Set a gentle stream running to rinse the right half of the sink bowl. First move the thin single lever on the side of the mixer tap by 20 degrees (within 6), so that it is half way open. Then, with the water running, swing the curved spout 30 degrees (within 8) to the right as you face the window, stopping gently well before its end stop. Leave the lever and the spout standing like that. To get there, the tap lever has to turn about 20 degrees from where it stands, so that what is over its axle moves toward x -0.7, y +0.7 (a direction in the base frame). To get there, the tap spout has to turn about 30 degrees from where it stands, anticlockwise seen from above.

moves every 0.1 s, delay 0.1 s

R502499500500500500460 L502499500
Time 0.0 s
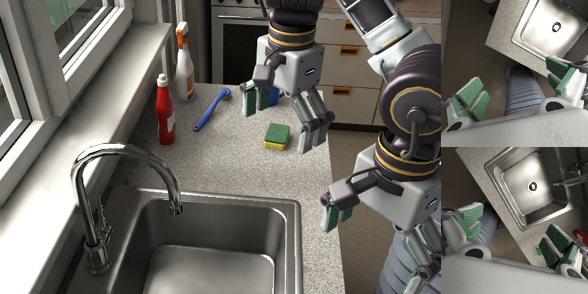C537 R525602393500600499438501579112e553554489 L549612339501600500438500579112e639569295

R497503505499502502460
R490510514499504504460
R481517524498506506460
R474523532497509508460
R471525535496510510475
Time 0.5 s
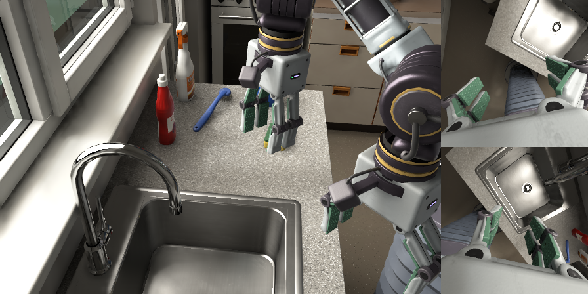C537 R517609402492600496446499584046e553561499 L549612339501600500438500579112e639569295

R470526535496510510500
R469526533496510510500
R468527532497511510500
R469526530497510510500
R470524528498509509500
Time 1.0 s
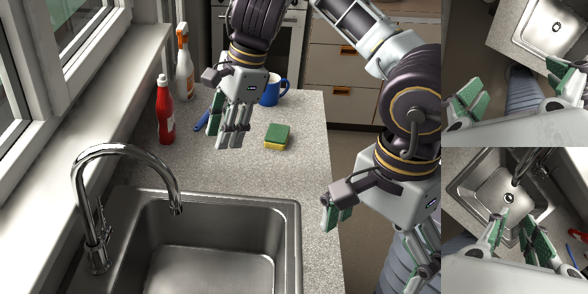C537 R499624419474596492463498593032e552582517 L549612339501600500439500579112e639569295

R473522525498509508500
R478518520498507507500
R481516516499506507500e501522508
R483514514499506506500e505505505
R482515516499506506500
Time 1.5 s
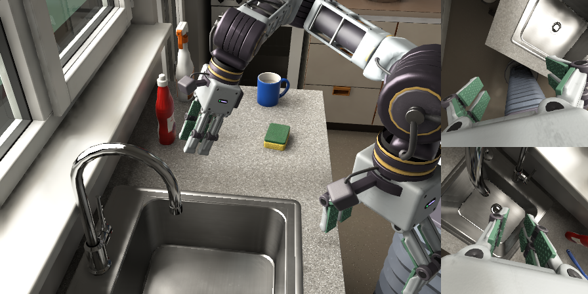C537 R486635429462592492475498597032e552597523 L549612339501600500439500579112e639569295

R474522519498508508500
R465528520497510509500
R461532516496510510500
R461532510496510510500
R464530501497509509500
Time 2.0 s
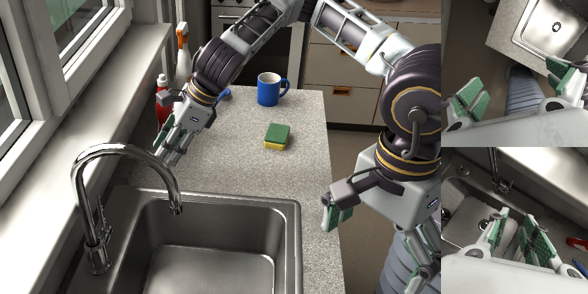C537 R468651437447584494491501600032e554596524 L549612339501600500439500579112e639569295

R468528493497509509500
R474523488497507507500
R481516486
R486512486500502502500e483553482
R490509486
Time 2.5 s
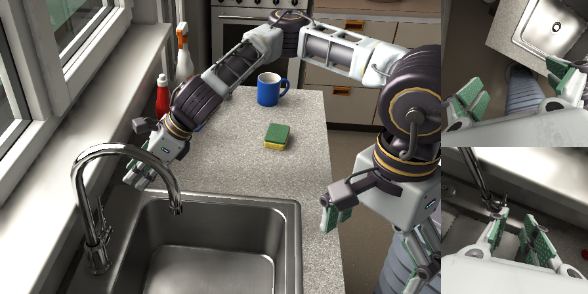C537 R454663431439580497501504600032e544622518 L549612339501600500439500579112e639569295

R494505487
R498502493
R501499498
hold
hold
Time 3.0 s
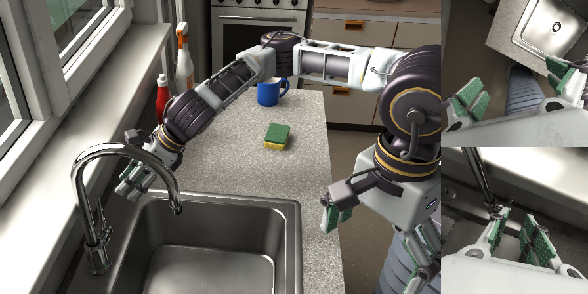C537 R452665427439579498501504600032e541629514 L549612339501600500438500579112e639569295

hold
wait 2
R502496501
R503496501
hold
hold
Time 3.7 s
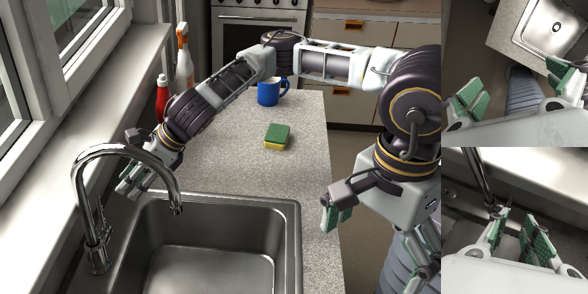C537 R452664428439579498501504600032e542628514 L549612339501600500439500579112e639569295

hold
R492501495
R482505489
R478510486500499500500
R478512489
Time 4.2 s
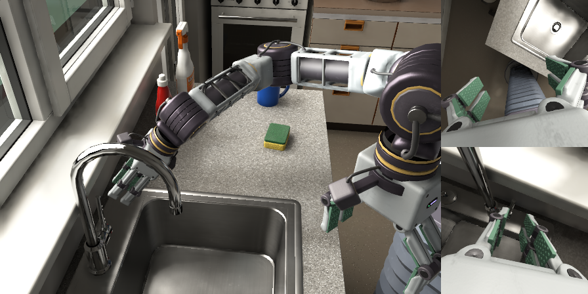C537 R446667424439579497501504600032e538636508 L549612339501600500439500579112e639569295

R480517494
R484518497
R489515499
R493509500
R497504501
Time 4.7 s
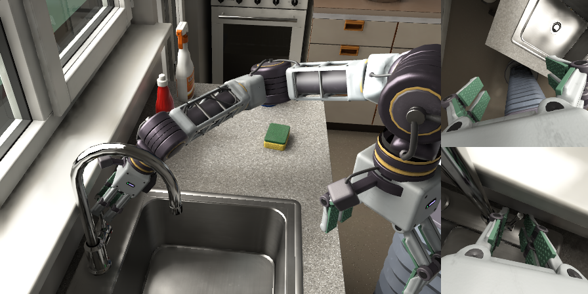C537 R437676422439579497500504600032e536643502 L549612339501600500439500579112e639569295

R500500500
hold
R502498500499500501468
R502498500
R502498500500500500500
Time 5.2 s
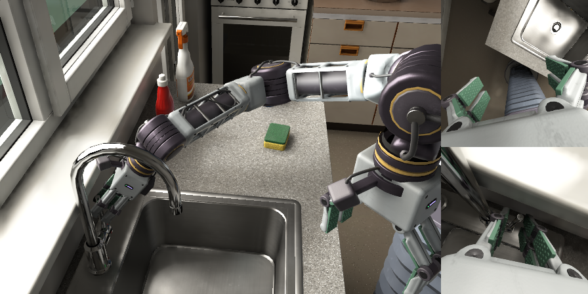C537 R437676422438579496500505600016e537643502 L549612339501600500439500579112e639569295

hold
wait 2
R502498500501500501500
R504498500501500504500
R507499499502500508500
R511500499503500512500
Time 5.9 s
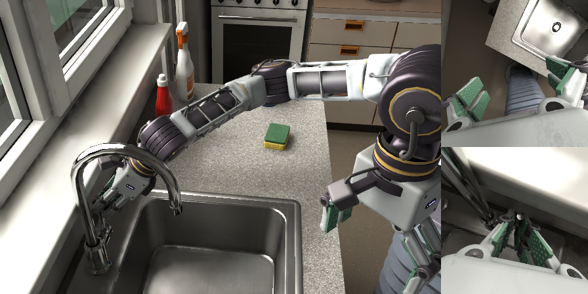C537 R437677422434575496500505600011e538642504 L549612339501600500439500579112e639569295

R514501499504500514500
R515502498504500515500
R515503498504500514500
R513503498503500512500
R511503499503500508500
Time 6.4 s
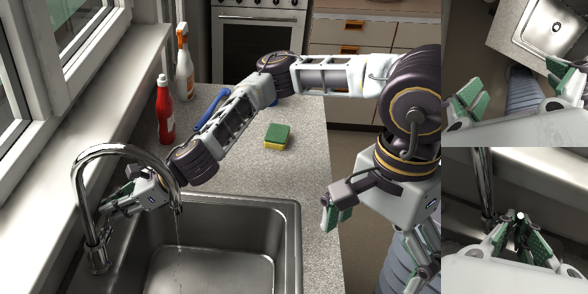C537 R442678422416554499500502600011e541641510 L549612339501600500439500579112e639569295

R509501499502500504500
hold
hold
R506500499502500499521
hold
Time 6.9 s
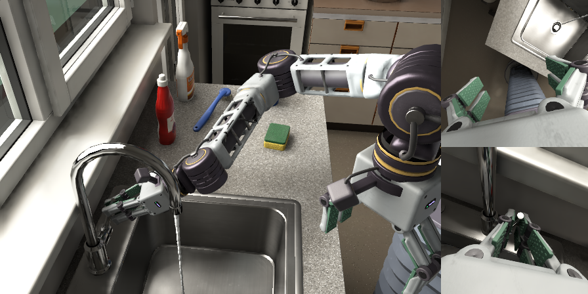C537 R443679422413550500500501600011e542641510 L549612339501600500439500579112e639569295

hold
hold
R502497500500500499500
R510491501
R521482502
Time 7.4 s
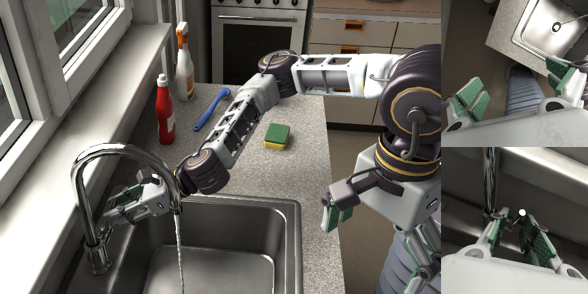C537 R446678421414551500500500600032e542640511 L549612339501600500439500579112e639569295

R532471504500500497500 L503498500
R538464505500501494500
R540459506500501492500
R540458506499501491522
R538458506499502491500
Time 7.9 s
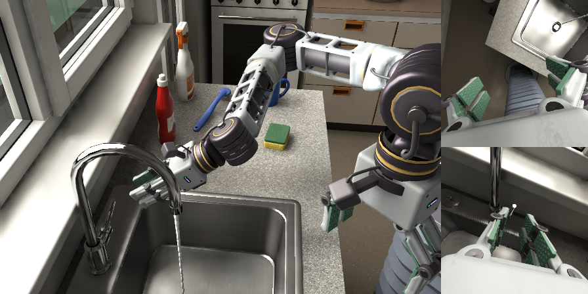C537 R464660424420560500500501600034e545620519 L549612339501600500438500579112e639569295

R537457504500502490500
R536456501500501490500
R535456498499501491500
R531461494499501492500
R526466491500501493500e478547477
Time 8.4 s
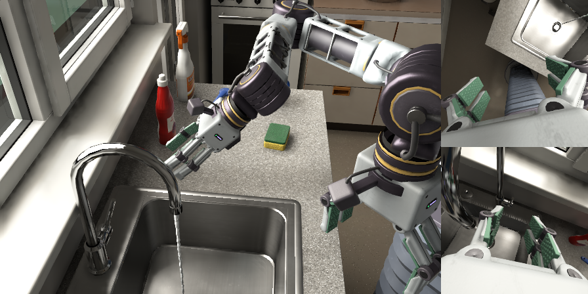C537 R482639424431572501503501600054e545615520 L549612339501600500439500579112e639569295

R520471490500501493500e474548468
R515477488500501495500e475540465
R511484487500501497500
R508489486500501498500
R508489487e485511474
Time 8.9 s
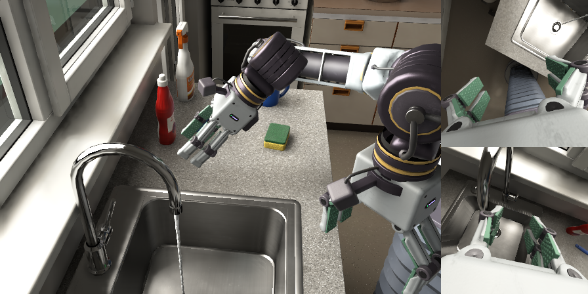C537 R489629418437578501504501600054e535632505 L549612339501600500439500579112e639569295

R508489487500500499500e488500481
R507489487500500498500e489490486
R499497476e486492478
R490508464e483501467
R483518465e488501476
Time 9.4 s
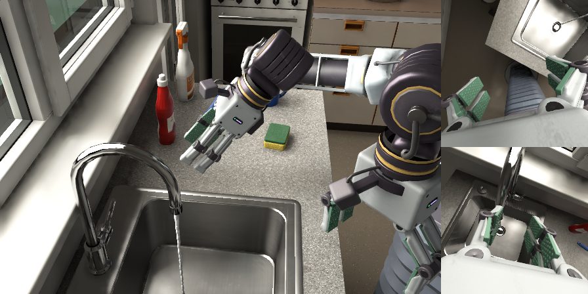C537 R489628406439579502504501600054e528630493 L549611340501600500438500579112e639569295

R479525478e496503490
R480524492e501505501
R485521500499500501461
R490513503499500501500
R495507502
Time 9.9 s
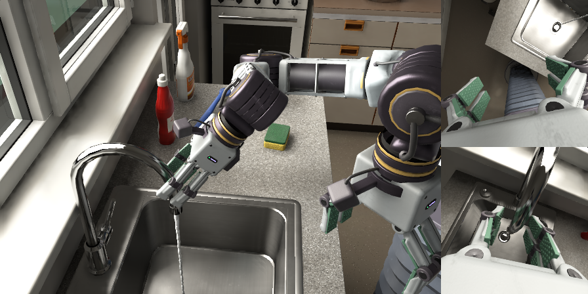C537 R479640401438579502505501600026e527632492 L549612340501600500439500579112e639569295

R499502500
hold
hold
hold
R501501506500496500490
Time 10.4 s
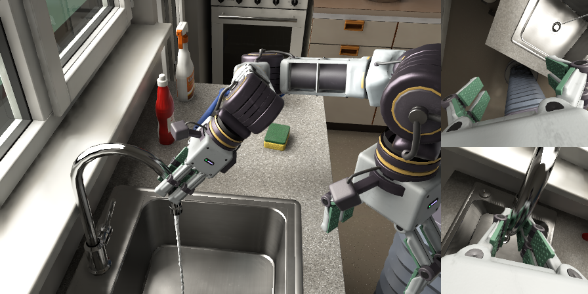C537 R478640400438579502505502600023e528632492 L549612339501600500438500579112e639569295

R501501512500492500500
R501501520500489500500
R501501524500487500500
R500501526500485500500
R498501525501485500500
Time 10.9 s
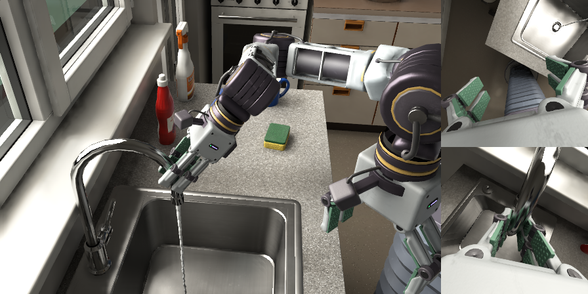C537 R479640410439579488483502599023e538623511 L549612339501600500439500579112e639569295

R497501524501486500500 L501499499
R496501524501486500500
R495501522500486500500
R495501521500487499500
R495501518500490500500
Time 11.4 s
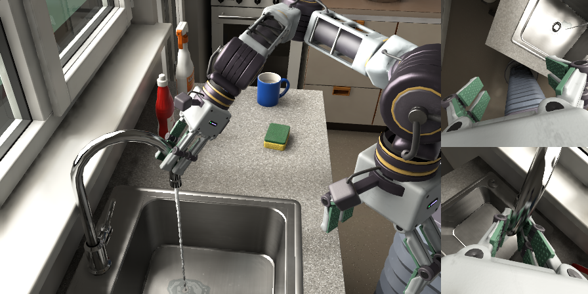C537 R476640422445579473458502591023e554605526 L549612339501600500439500579112e639569295

R496501513500493500500
R498501508501496500500
hold
hold
hold
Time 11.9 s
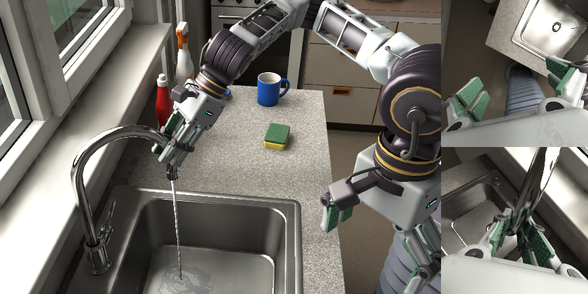C537 R475640425447579469451502587023e559601529 L549612339501600500439500579112e639569295

R501501500500500500500
hold
hold
R501501500500500500521
hold
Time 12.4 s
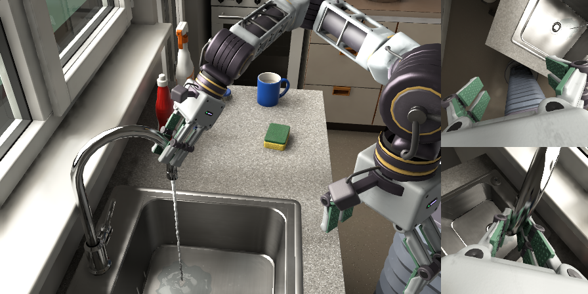C537 R475640425447579469451502587024e559601529 L549612339501600500439500579112e639569295

hold
hold
R503497500
hold
R507491502500500500540
